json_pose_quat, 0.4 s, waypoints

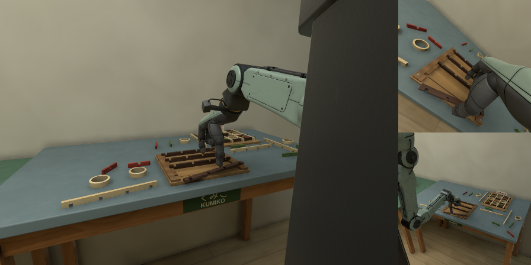R 433 226 71, 6 1 -100, 80 59 5, 58, tips 19 4 149, 19 111 150, 8 52 90, -13 48 80. Base. Camera -165 153 278, 96 18 -22, 18 -98 0
{"arm": {"position": [0.433, 0.226, 0.071], "rotation": [0.022, 0.452, 0.892, 0.017], "gripper": 0.058, "thumb": [0.019, 0.004, 0.149], "index": [0.019, 0.111, 0.150], "middle": [0.008, 0.052, 0.090], "ring": [-0.013, 0.048, 0.080]}, "base": [0.000, 0.000, 0.000]}

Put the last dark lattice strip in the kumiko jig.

{"arm": {"position": [0.432, 0.221, 0.066], "rotation": [0.014, 0.438, 0.899, 0.014], "gripper": 0.034, "thumb": [0.021, 0.021, 0.131], "index": [0.020, 0.094, 0.137], "ring": [-0.013, 0.048, 0.079]}, "base": [0.000, 0.000, 0.001]}
